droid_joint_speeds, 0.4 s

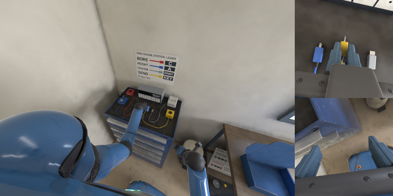R joints -27 -11 132 -2 -93 -140, 406 -60 69, 43 17 -89, -18 -95 -27, 94. L joints 13 19 81 7 -57 -10, 692 329 22, 68 5 -73, 7 -100 0, 15. Torso joints 796. Base. Camera 105 36 768, 66 32 -68, 44 -90 0

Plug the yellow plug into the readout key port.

[0.00, 0.00, 0.00, 0.00, 0.00, 0.00, 0.00, -0.01, 0.07, 0.01, -0.02, -0.09, 0.03, 1.00, 0.000, 0.000, 0.000, 0.000]
